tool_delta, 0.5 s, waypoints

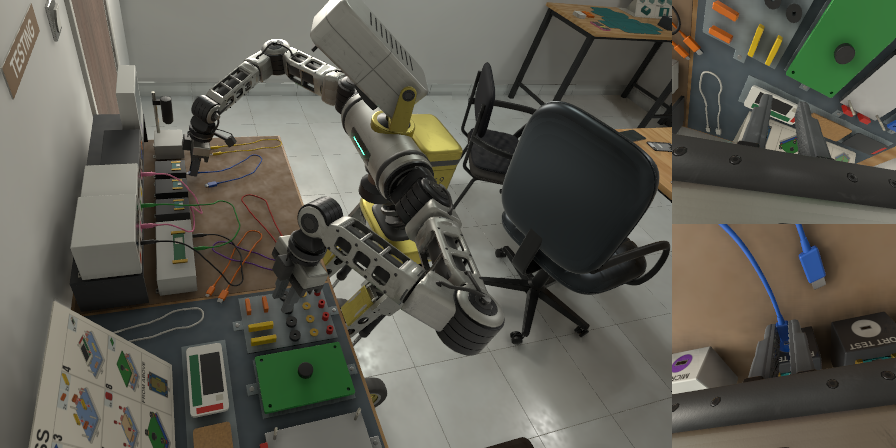R -295 869 1075, -21 98 -6, 28 0 -96, 12. L 8 717 525, -22 97 -14, 54 0 -84, 26. Base. Camera 902, 11 69 72, 99 -15 0

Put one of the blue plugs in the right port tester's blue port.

R485500504500500500488 L500500500 B500500500
